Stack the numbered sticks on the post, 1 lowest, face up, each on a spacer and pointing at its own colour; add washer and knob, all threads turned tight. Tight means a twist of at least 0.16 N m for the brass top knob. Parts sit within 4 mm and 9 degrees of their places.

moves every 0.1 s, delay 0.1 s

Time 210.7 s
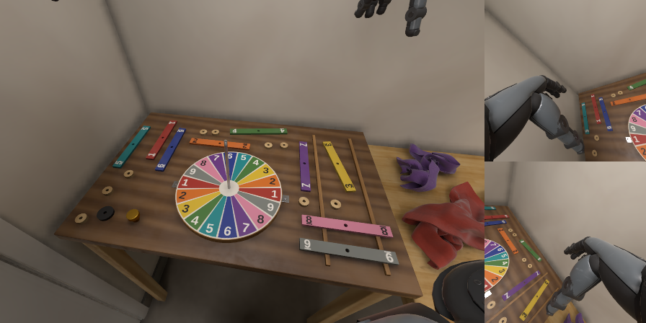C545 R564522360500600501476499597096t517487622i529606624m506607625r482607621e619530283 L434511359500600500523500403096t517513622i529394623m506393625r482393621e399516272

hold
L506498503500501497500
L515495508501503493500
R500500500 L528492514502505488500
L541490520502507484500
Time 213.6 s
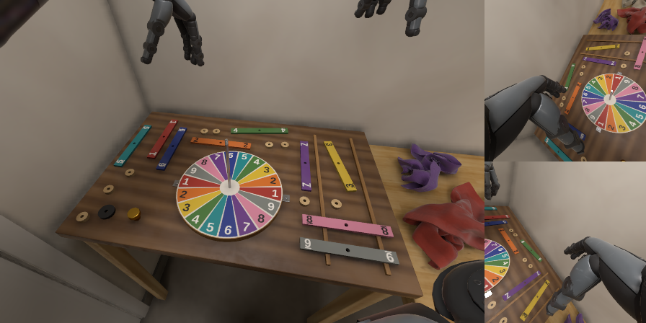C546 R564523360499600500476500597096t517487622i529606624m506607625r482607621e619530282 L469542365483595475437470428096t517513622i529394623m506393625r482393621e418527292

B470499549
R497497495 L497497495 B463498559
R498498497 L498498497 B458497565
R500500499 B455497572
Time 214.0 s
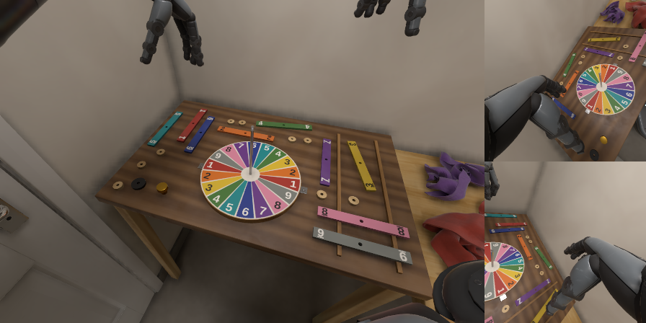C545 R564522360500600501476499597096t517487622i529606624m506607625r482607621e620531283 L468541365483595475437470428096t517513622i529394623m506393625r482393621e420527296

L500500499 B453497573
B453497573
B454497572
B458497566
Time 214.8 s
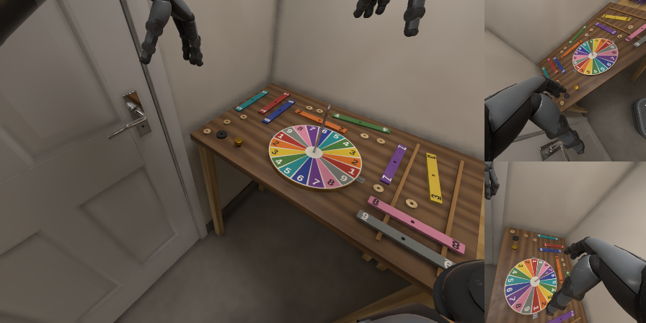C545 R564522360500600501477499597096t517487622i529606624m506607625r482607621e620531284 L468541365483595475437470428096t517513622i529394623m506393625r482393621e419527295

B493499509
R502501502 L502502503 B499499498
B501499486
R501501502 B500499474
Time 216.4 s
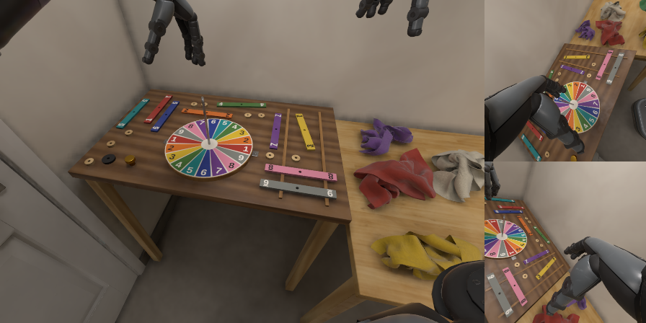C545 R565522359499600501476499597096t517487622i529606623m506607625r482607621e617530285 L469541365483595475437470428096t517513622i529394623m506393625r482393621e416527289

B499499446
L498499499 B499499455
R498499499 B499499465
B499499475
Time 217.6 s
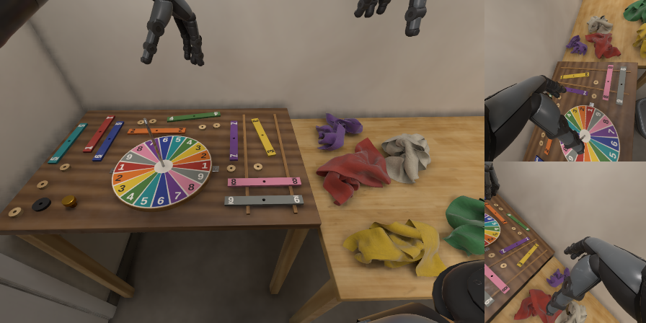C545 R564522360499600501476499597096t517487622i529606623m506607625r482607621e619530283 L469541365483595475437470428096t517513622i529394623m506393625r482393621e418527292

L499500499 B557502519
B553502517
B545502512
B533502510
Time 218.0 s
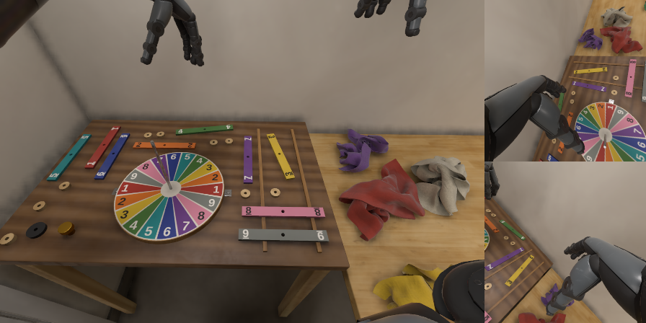C546 R564522360500600500476500597096t517487622i529606623m506607625r482607621e619530283 L469542365483595475437470428096t517513622i529394623m506393625r482393621e418527291

B520502507
hold
L501496494
hold
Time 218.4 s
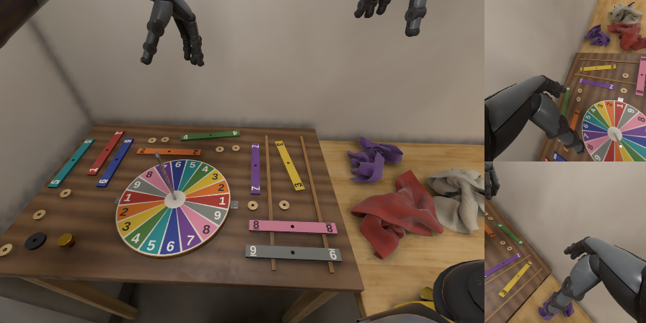C546 R564522360500600500476500597096t517487622i529606623m506607625r482607621e619530283 L469542365483595475437470428096t517513622i529394623m506393625r482393621e418527291

hold
hold
hold
hold
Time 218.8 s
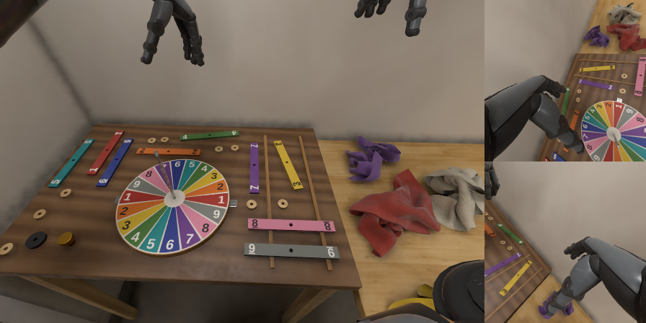C545 R564522360499600500477499597096t517487622i529606623m506607625r482607621e619530283 L469541365483595475437470428096t517513622i529394623m506393625r482393621e418527291

hold
R501499498
hold
B500500500
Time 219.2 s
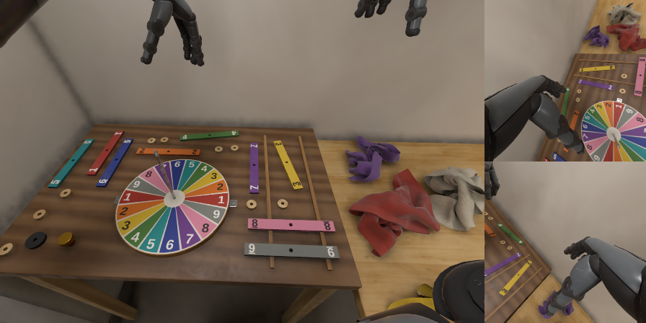C545 R564522360500600501477499597096t517487622i529606623m506607625r482607621e619530284 L469541365483595475437470428096t517513622i529394623m506393625r482393621e418527292

R499500501m500491501r500497501
Rm500466493r502477499
Ri500499500m500445472r505443481
Rm500449457r505439456
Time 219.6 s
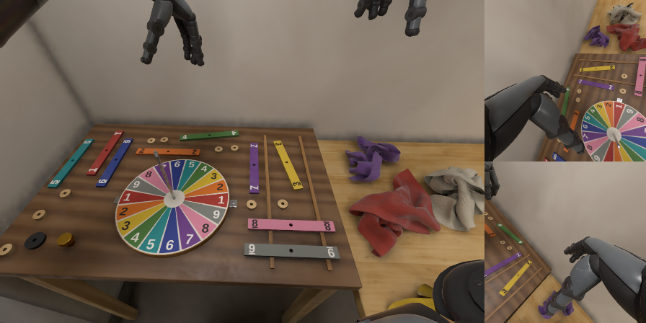C545 R564522360500600501476499597086t517487622i529606624m506573617r484580620e619531284 L469541365483595475437470428096t517513622i529394623m506393625r482393621e418527292

Rm500471461r503459450
hold
Rr500498488
Rm500499495r500500495
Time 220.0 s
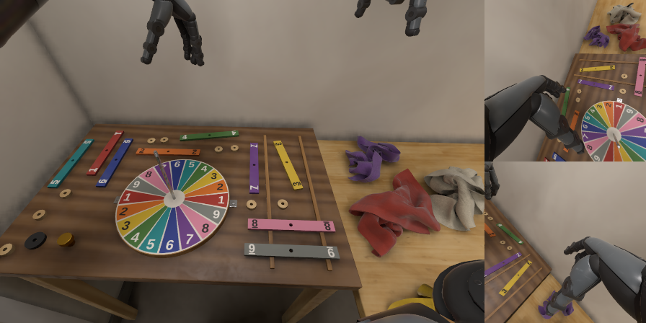C545 R564522360499600501476499597071t517487622i529605624m506544579r487539571e619531284 L469541365483595475437470428096t517513622i529394623m506393625r482393621e418527292

Rr500501496
Rm500500497 Lm500510501r500504501
Lm500534493r502523500
Li500501500m500555472r505557482
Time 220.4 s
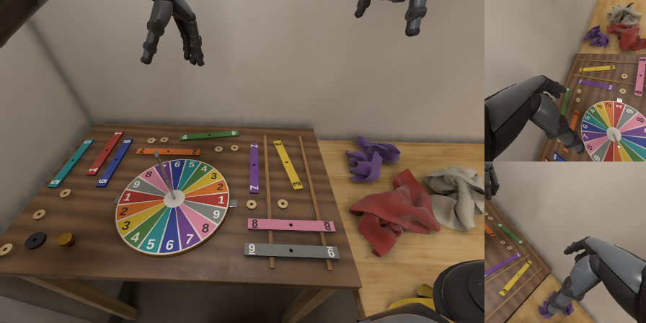C545 R564522360500600501476499597071t517487622i529605624m506544575r487540567e619531284 L469541365483595475437470428096t517513622i529394623m506398625r482395622e418527292

Lm500550457r505560457
Lm500529461r503541450
hold
hold
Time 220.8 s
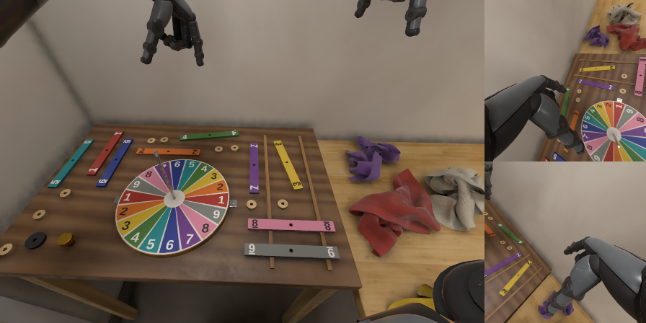C545 R564522360500600501476499597071t517487622i529605624m506544575r487540567e619531284 L469541365483595475437470428071t517513622i529395624m506456580r487460574e418527292

Lm500501495r500500494
R498501500500499500500t500504501i499491501 L498501500500499500500t500496501i499509501m500500496r500499496
R490505500499495499500t500509502i499486502 L494505501500495499500t500491502i499514502
R481509501498491498500t500511502i499484498 L488511503500490498500t500489502i499516498
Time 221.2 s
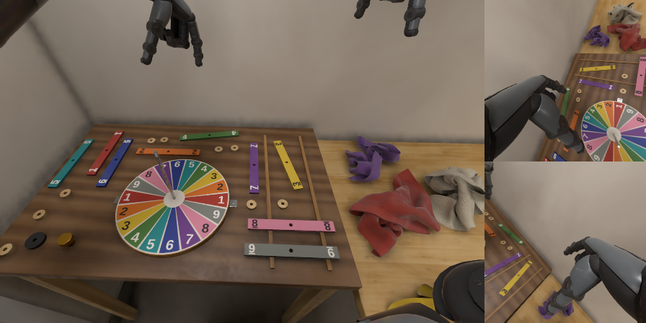C545 R562523360500600500473500596063t517491623i528597625m506544575r487540567e618531285 L467542365485596475439471426063t517509623i528403625m506456575r487460567e417528292

R469515502497485497500t500512500i499487492 L479518505501484498500t500488500i499513492
R459520503497481497500t500511495i499488486 L472523507501479497500t500489495i499512486
R453523503497478496500t500510492i499489487 L469526507501475496500t500490492i499511487
R452524503496476495500t500512485i499492492 L467528507501474497500t500488485i499508492
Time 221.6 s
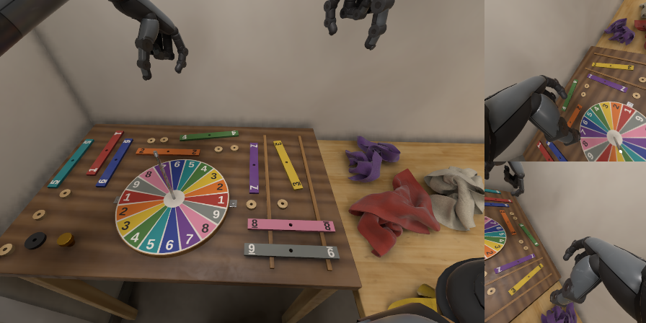C545 R546531360506600496449506586039t517506620i527579612m506544575r487540567e612537297 L457551368497596473463474411039t517494620i527421612m506456575r487460567e407533287

R455526501497475495500t500511488i500497497 L467529507502473497500t500489488i500503497
R460529498498474496500t500506495 L467528507503473497500t500494495
R469532495498474498500t500504500i499494498m500500499r500500499 L468528506503473497500t500496500i499506498m500500499r500500498e479510482
R478534491497475499500t500501499i500499500m500499500r500500499 L468528506503473498500t500499499i500501500m500500501r500500499
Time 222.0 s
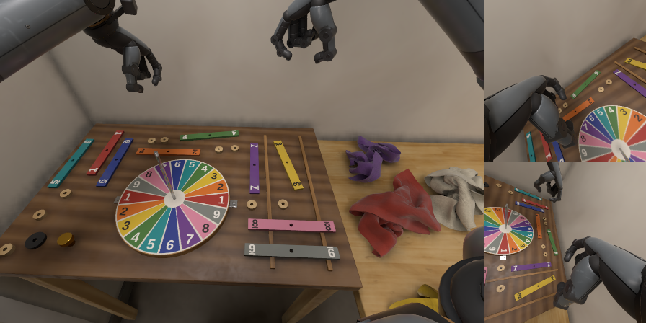C545 R531542360514599496423513563028t517516610i527575609m506544575r487540567e605542306 L445563370510597477497478403027t517484610i527424609m506456575r487460567e400538282

R489536488497475500500t500501497m500500501r500500501 L468528506503473498500t500499497m500500501
R499538485497475501500m500500501r500500501 L469529506503473498500i500498501m500500501r500500501
R509541481496476502500t500501499 L469529507504473499500t500499499
R517542478494477503500 L469528507504473500500
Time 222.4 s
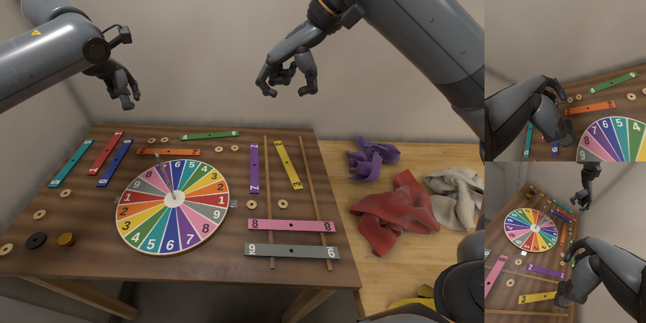C545 R528561353515599498404515524025t517517608i526574609m506544575r487540567e608553305 L429577374521597490541482410025t517483608i526426609m506456575r487460567e392544274

R522542477493478503500t500501500 L470528506504474500500t500499500
R524543477493478503500 L469528506504473500500
R523544477493477502500e514513479 L468528507504473500500e499509498
R519546478492477502500e509513485 L468529507504473500500e502509501
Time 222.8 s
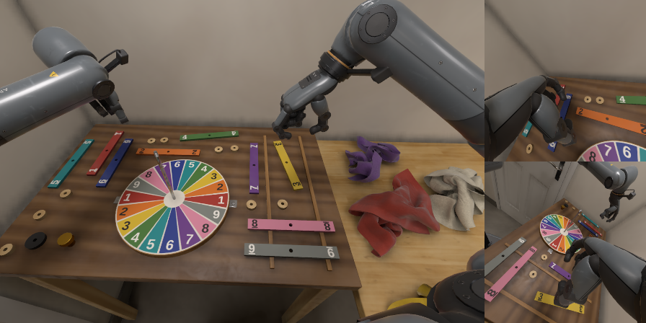C545 R536578345513599493401512494025t517518608i526574609m506544575r487540567e613559297 L417588377523597503570486430024t518482608i526426609m506456575r487459567e391549273

R512549481491477501500 L469529508504473501500e504513504
R504551483490477500500 L469529508504473502500e506513506
R492551488490478499500 L470529508504473502500
R483551492491480499500 L469529508504473502500
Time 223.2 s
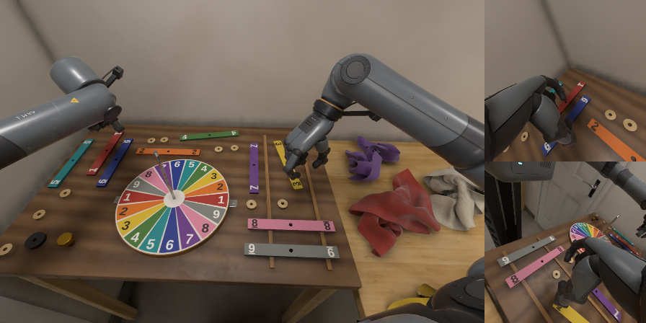C545 R540599336515598485409508459024t517518608i526574609m506544575r487540567e615566294 L403600381517597517592490463024t518482608i526426609m506456575r487459567e392553274

R479548495493482499500 L469529508503473503500
R481544496494486498500 L470529508503474503500
R488534498497492498500 L474528507503476503500
R495523499499496500500 L479528506502481503500
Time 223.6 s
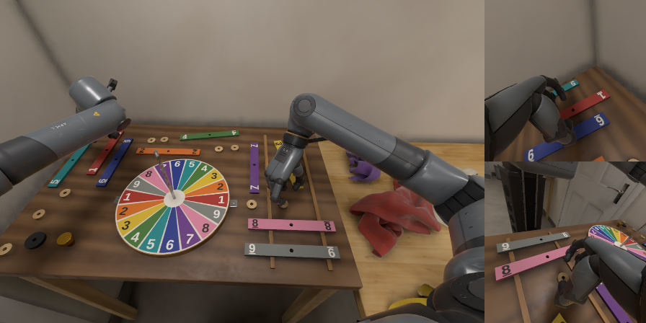C545 R532619334522595478422504437024t517518608i526574609m506544575r487540567e604579301 L389613385505596526600494502024t518482608i526426609m506456575r487459567e399560281

R499511499 L488526503501488502500
R500503499 L495521501501494501500
L498511500
hold
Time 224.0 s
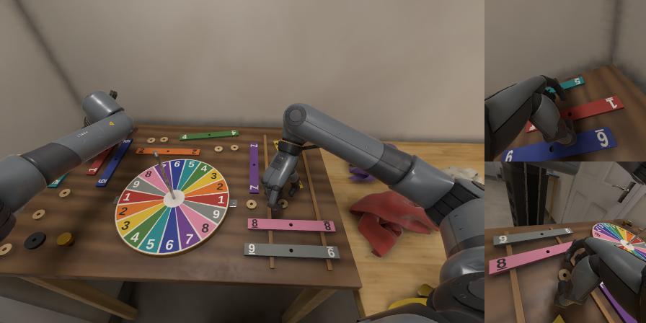C545 R532624334522595478423503436024t517518608i526574609m506544575r487540567e601582302 L384624386499596528598496518024t518482608i526426609m506456575r487459567e407566286

hold
hold
R499506501
R498512503
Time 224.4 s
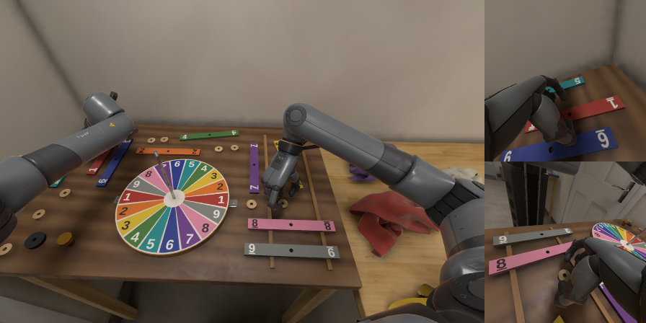C545 R531625334522595479423503436024t517518608i526574609m506544575r487540567e601582302 L384624386499596528598496518024t518482608i526426609m506456575r487459567e407566286

R498514502
R499512501501500499500
R500507500
R500502499
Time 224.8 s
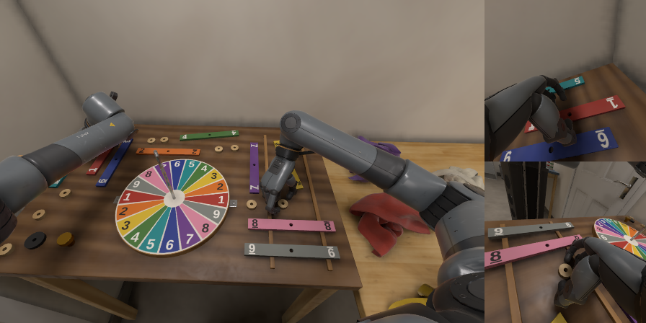C545 R531629335523595479423504436024t517518608i526574609m506544575r487540567e600584302 L384624386499596528598496518024t518482608i526426609m506456575r487459567e407566286

hold
hold
Rt500503500i500497500
R500501500t500508500i499492500
R500501500500500500500t500504500i500499500m500500499
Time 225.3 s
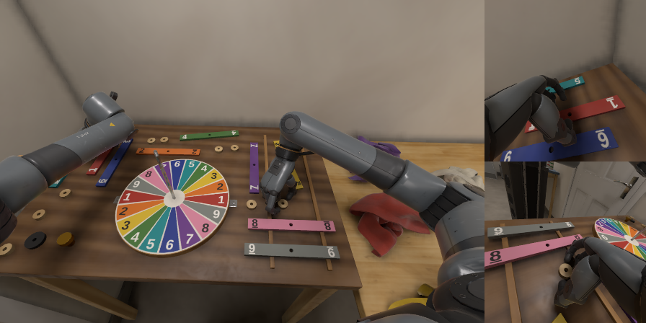C545 R531629335523595479423504436020t518521608i526571609m506544575r487540567e600584302 L384624386499596528598496518024t518482608i526426609m506456575r487459567e407566286

Rt500504499i500497499m500500498r500500498
Rt500506499i499495498m500500497r500500497
R500500500t500505499m500500497
R500498500t500505499i499495499m500500497r500500497
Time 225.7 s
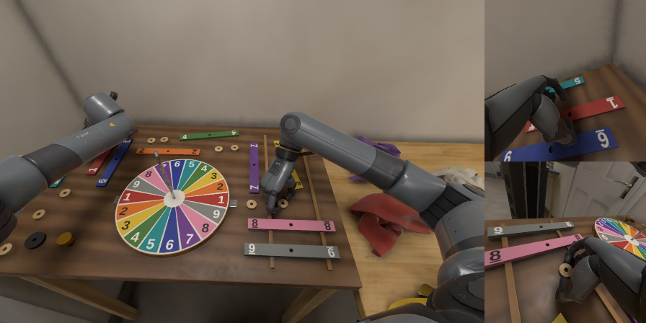C545 R531630335523595479423504436013t518526607i526567608m506544573r487540565e600584302 L384624386499596528598496518024t518482608i526426609m506456575r487459567e407566286

R500497500t500502500i500498500m500500497r500500497
R500497500m500500497r500500497
Rm500500497r500500497
Rm500500497r500500497
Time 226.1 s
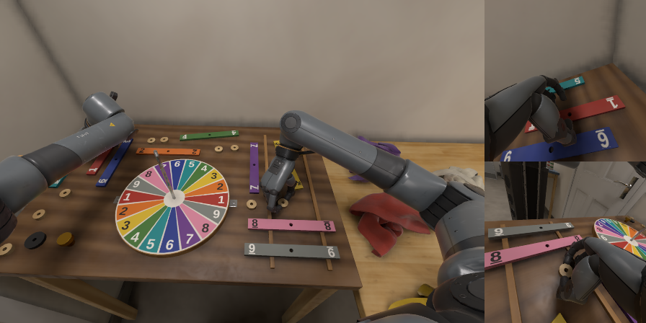C545 R531629335523595479423504436012t517527607i526566608m506544569r487540562e600584302 L384624386499596528598496518024t518482608i526426609m506456575r487459567e407566286

Rt501503499i500497499m500500497r500501498
R500498500
R499490500
R497480501500501500500
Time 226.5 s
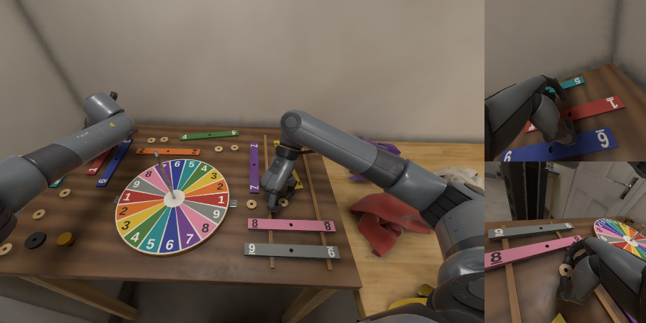C545 R531627335523595479423504436011t518527607i526566608m506544566r487541559e600583302 L384624386499596528598496518024t518482608i526426609m506456575r487459567e407566286

R487470502500506500500
R475464503500512500500
R462465505500517500500
R454470506500520500500t500503499r500501499
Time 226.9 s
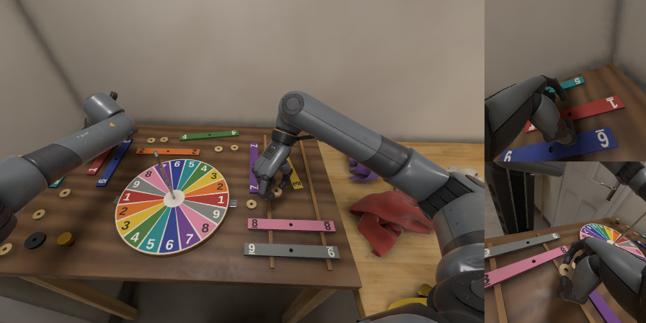C545 R523614336520595477416505446011t518527607i526566608m506544566r487541559e598581305 L384624386499596528598496518024t518482608i526426609m506456575r487459567e407566286

R451472506500522500500t500504499i500496499m500501499
R452472506500522501500t500505499i499495499m500501498r500501498
R452472506500522501500e482493514
R451472506500522501500t501506498i500494498e480491515
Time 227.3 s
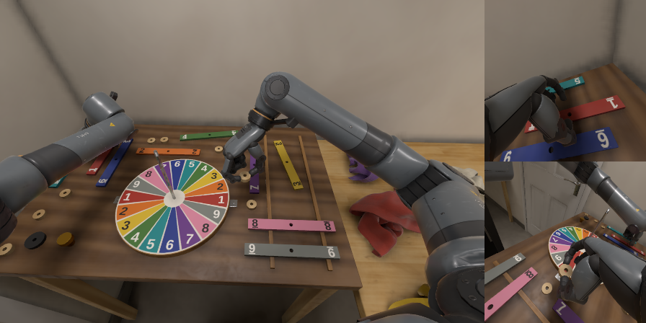C545 R502602338512595471403504475011t517527607i526565608m506545565r487542558e591579311 L384624386499596528598496518024t518482608i526426609m506456575r487459567e407566286

R451472505501522500500t501507498i499493497m500500499
R451472505501523500500
R452472506501522501500t501508498
R452472506501522501500
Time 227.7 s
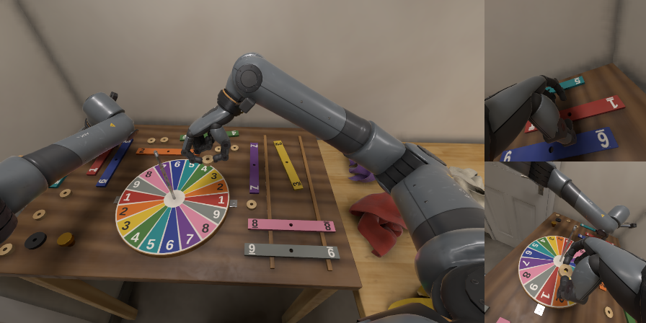C545 R477588340500595469401504513011t517528607i526565609m506545564r486542557e578574319 L384624386499596528598496518024t518482608i526426609m506456575r487459567e407566286

R454474505501522501500
R457476505501520501500
R467481504501515500500
R478487503501510500500
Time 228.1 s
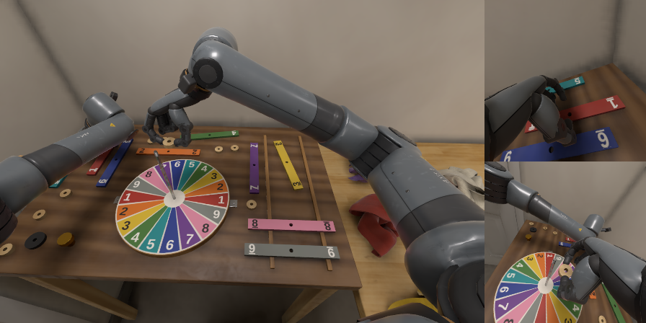C545 R459577342491595470408504540011t517528608i526565609m506545563r486542557e566568324 L384624386499596528598496518024t518482608i526426609m506456575r487459567e407566286

R490494502500506501500t502506498r500501499
R497498500500502501500t502504498i500496498
Rt502503499i500496499m500500501r500500501
Rt501503499
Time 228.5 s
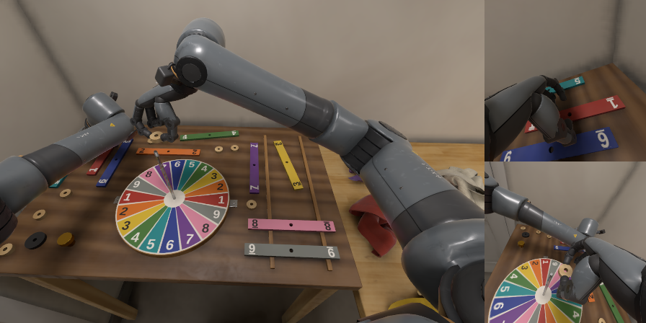C545 R456576342489595471410504544011t517528607i526565609m506545563r486543556e563567324 L384624386499596528598496518024t518482608i526426609m506456575r487459567e407566286

R500501499m500500502r500499502
R500502494
R500503488501500500500
R499503486
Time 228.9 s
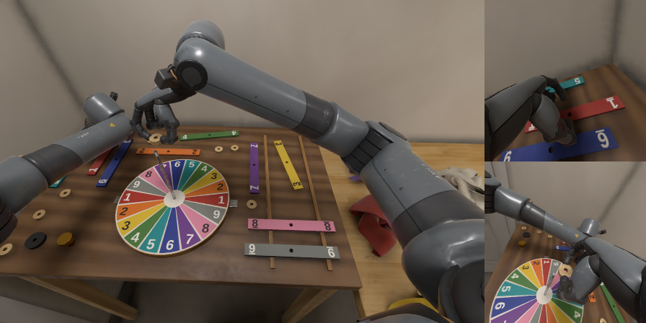C545 R456576339489595472410503544011t518527608i526565609m506545565r487542558e564568324 L384624386499596528598496518024t518482608i526426609m506456575r487459567e407566286

R499504486
R499505491
R500506498
R500506500t500503499i500497498m500499501r500499501
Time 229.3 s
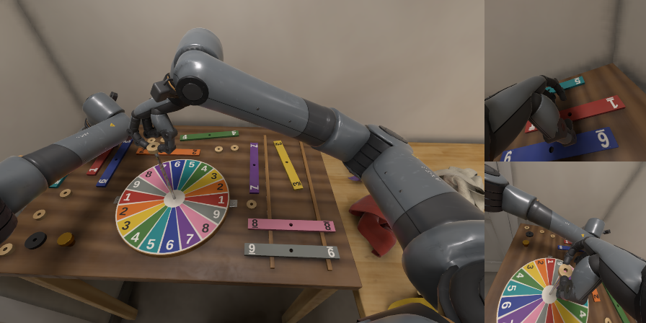C545 R456578336489595472410503544011t518527608i526565609m506545565r487542558e565569324 L384624386499596528598496518024t518482608i526426609m506456575r487459567e407566286

R500505500
hold
hold
Ri500496499
hold
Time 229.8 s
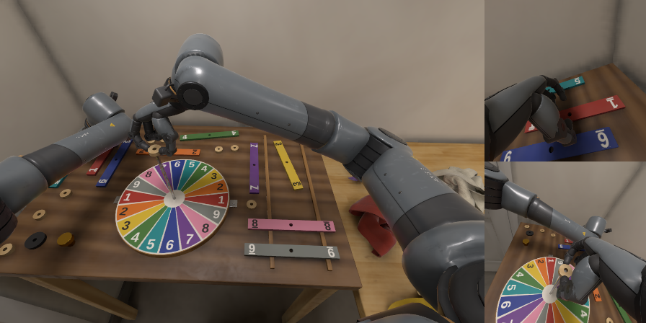C545 R456580336489595472410503544011t517527607i526565608m506544566r487541559e565570323 L384624386499596528598496518024t518482608i526426609m506456575r487459567e407566286

R500501500 L500501500
R500510500 L499506501
R500521499 L499511501500499500500
R501535499 L499513501
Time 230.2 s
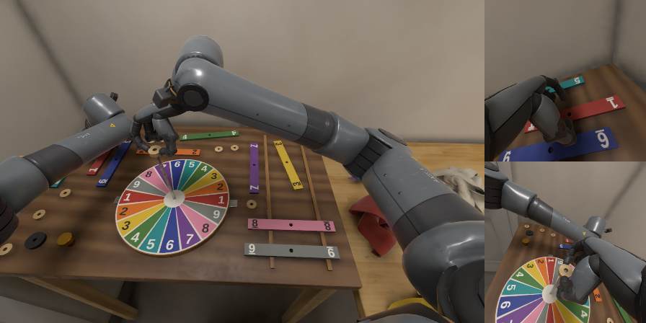C545 R456583336489595472410503544011t517527607i526565609m506544566r487541559e566573323 L384626387499596528598496518024t518482608i526426609m506456575r487459567e409568287

R501547500 L499511501
R501552499t501504499m500501499r500501499 L500506500
R501553499t501505499i499495498m500501498r500501498
R501553499t501506498i499494497e506519489 L496502499
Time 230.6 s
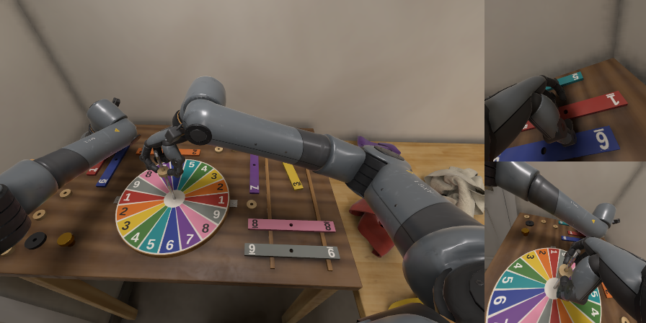C545 R456603336489595472410503544011t517528607i526565609m506544566r487542559e568582318 L383629387499596528598496519024t518482608i526426609m506456575r487459567e410569287

R501551499i499493497m500500498 L492503500
R501541499t501507498i499492496r500501499 L490503500
R501529499 L491502500
R501515499 L495502500t499499500
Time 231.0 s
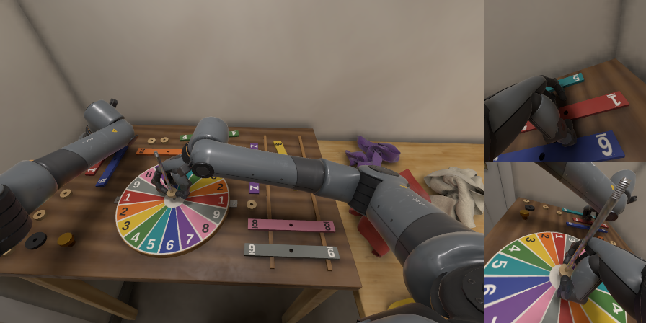C545 R455621336489595472410503544011t517528607i526566609m506545564r486542557e569588315 L381630387499596528598496519024t518482608i526426609m506456575r487459567e410569288

R501505499t502506498 L499501500500500501500
hold
hold
R500500500 Li500499500
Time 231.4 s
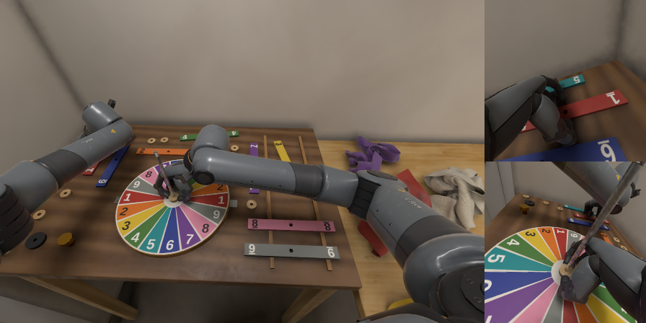C545 R455625336489595472411503545010t517529607i526566609m506545564r486543557e569589314 L379630387498596528598496519024t517481607i526426609m506456575r487459567e411569288

hold
hold
hold
hold
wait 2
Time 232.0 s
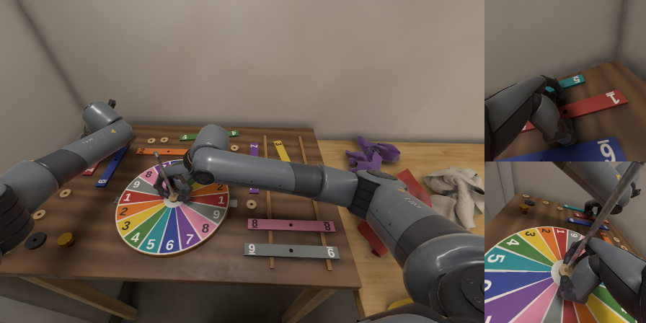C545 R455625336489595472411503545011t517528607i526566609m506545564r486543557e569589314 L379630387498596528598496519023t517481607i526426609m506456575r487459567e411569288

Lt500501501
Rt501504499i499494497 L500500499t500497500i500503500
Rt500501500i500498500 L503501499500499500500t500491500i499509500
Rt500499500i500501500 L505501499500498500500t500488500i499512500
Rt500498500i500502500 Li500507500
Rt500498501i500502500 L501501500t500499499i500502498m500500498r500500499
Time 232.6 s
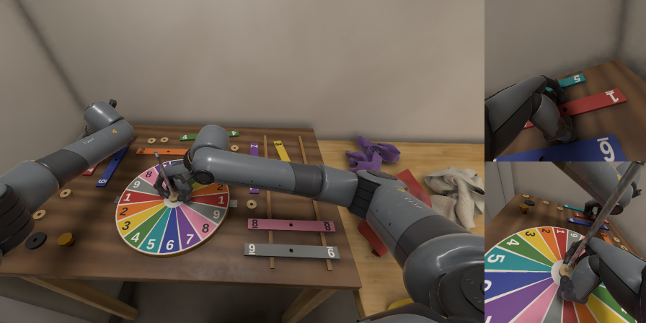C545 R455625336489595472411503545012t517527607i526567609m506545564r486543557e569589314 L381630387498596528598496520012t518474608i526434609m506456575r487459567e411570288

Rt500497501i500502500 Lt501496498i500506496m500500497r500500497
Rt500493502i501506500m500500502r500499502 Lt501493496i499510494
Rt500493500m500500506r500498505 Lt501494498i500507497m500500497r500500497
R500498502m500498507r500497507 Lt501493498i500507497m500500497r500500497
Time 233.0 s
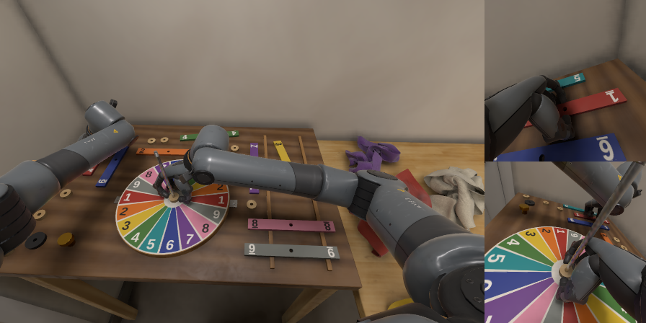C545 R455625336489595472411503545017t517524608i526570609m506545564r486543557e569589314 L381631387498596528598496521012t518474607i526434608m506456573r487459565e411570288

R503491510t500496499m500499507r500498507 Lt500497499i500504498m500500497r500500497
R508485520500501500500t500499499m500500505 L500499500t500499499i500502499m500500497r500500497
R516483534500505500500m500501504r500500503 L500495500m500500497r500500497
R524486545500510500500 L501487500m500500497
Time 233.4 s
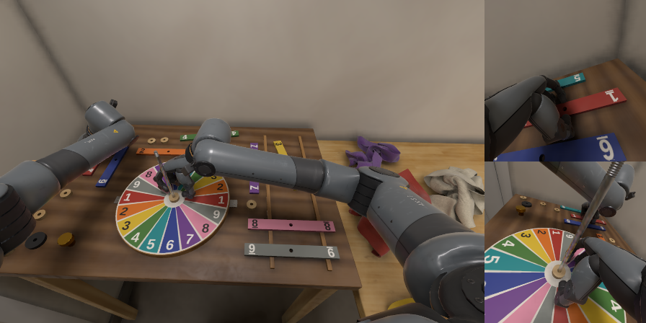C545 R457621341489595472411503545024t517518608i526574609m506543572r487540565e570587315 L381631387498596528598496520012t518473607i526434608m506456569r487459561e411570288

R533492547500518500500 L505475497500503500500t500496500i499506499m500500497r500499497
R538498544500525499500 L512467492500507499500m500500497
R539500541500527499500 L523467483500515499500t500496499m500500497e465495473
R539500541500527500500 L533470476500522500500t501493498i499507497m500499498r500499499e462496465
